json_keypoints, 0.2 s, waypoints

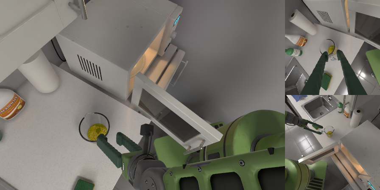R 561 -209 1086, 24 -51 -83, -95 7 -31, 42. Camera 559 -89 1678, -22 -40 -89, -95 27 12
{"arm": {"points": [532.0, -148.0, 1184.9, 589.8, -211.4, 1095.5, 531.5, -207.3, 1076.1]}}

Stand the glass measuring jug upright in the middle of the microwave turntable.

{"arm": {"points": [551.3, -108.4, 1152.1, 606.6, -180.6, 1068.1, 546.6, -186.1, 1055.8]}}
